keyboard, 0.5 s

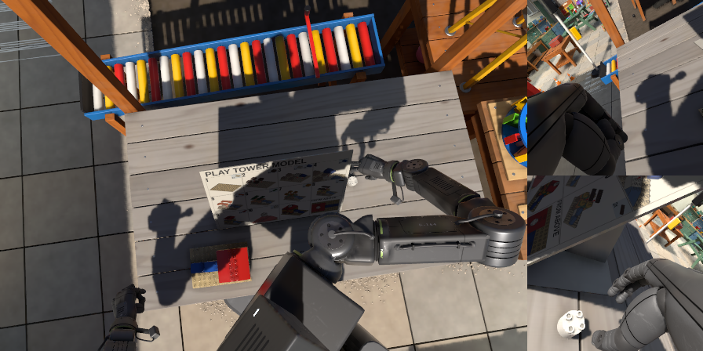R 325 1090 199, -7 100 2, -89 -7 44, 42, tips 13 12 104, 20 66 105, 5 66 105, -8 34 56, -18 33 50. L -327 1017 -155, 14 98 15, 43 7 -90, 0, tips 18 -37 68, 15 -39 104, 5 -37 62, -9 -34 55, -19 -32 50. Base. Camera 1933, 1 98 17, 100 -1 0

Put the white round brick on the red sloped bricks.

R> a4 f19 s10 k1 l3 x1
